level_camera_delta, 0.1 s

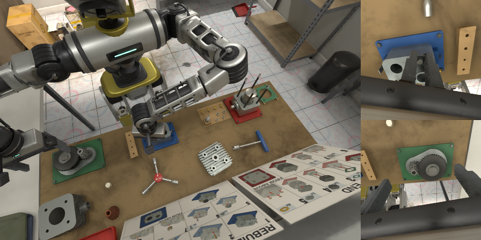R -409 510 132, 0 100 0, -88 0 -47, 110. L -114 653 243, 0 100 0, -100 0 4, 14. Base. Camera 736, 0 89 45, 100 1 0

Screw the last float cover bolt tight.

R500501500 L504500501500444500500 B500500500
